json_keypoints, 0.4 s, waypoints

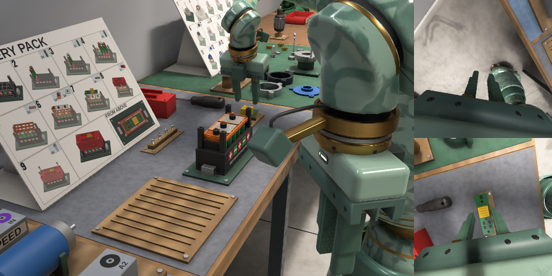R 345 -270 60, -13 -23 -97, -87 49 0, 37. L 365 486 176, 0 0 -100, 14 -99 0, 21. Base. Camera 509 838 467, -5 -90 -42, -100 6 0
{"right": {"points": [360.3, -242.3, 175.6, 370.1, -283.6, 59.7, 320.0, -255.4, 59.7]}, "left": {"points": [364.4, 485.8, 295.7, 367.4, 465.1, 175.8, 361.7, 506.1, 175.7]}, "base": [0.0, 0.0, 0.000]}

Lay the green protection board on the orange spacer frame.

{"right": {"points": [360.4, -242.5, 146.9, 369.9, -283.6, 31.0, 319.8, -255.4, 31.1]}, "left": {"points": [364.3, 485.9, 295.9, 367.2, 465.1, 175.9, 361.5, 506.2, 175.8]}, "base": [0.1, 0.0, 0.000]}
